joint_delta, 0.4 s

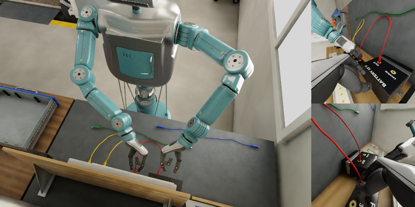R joints 73 -4 -91 57 31 -28 -20, 619 138 991, 80 -3 -60, 0 100 -6, 8, tips 15 30 124, 16 63 125, 7 43 71. L joints 118 49 -143 93 -35 8 63, 603 288 1051, 76 15 -63, -1 97 22, 17, tips 15 -25 125, 15 -69 125, 6 -44 74. Torso joints 391. Base. Camera 839 281 1947, -51 -12 -85, -24 97 0

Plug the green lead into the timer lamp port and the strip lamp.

R495553536656423375575509t500494500i500506500m499500504 L477546497574495356492499t500500500i500500500m500501500 B500500500
